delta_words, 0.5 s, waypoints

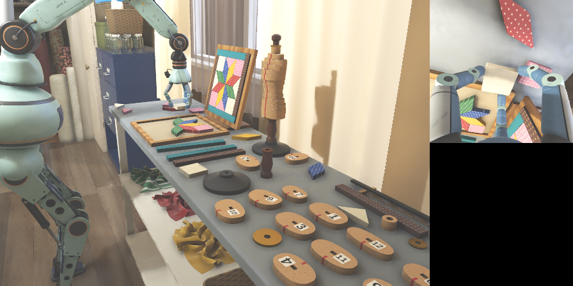R -146 344 1481, 0 100 -1, 97 0 23, 66, tips 0 -41 146, 36 21 147, -35 21 147. Base. Camera 394, 0 33 94, 100 1 0

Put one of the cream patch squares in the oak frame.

R right 32 down 4 near 95 cw 2 close 15t500502500i497498500m502498499 B500500500
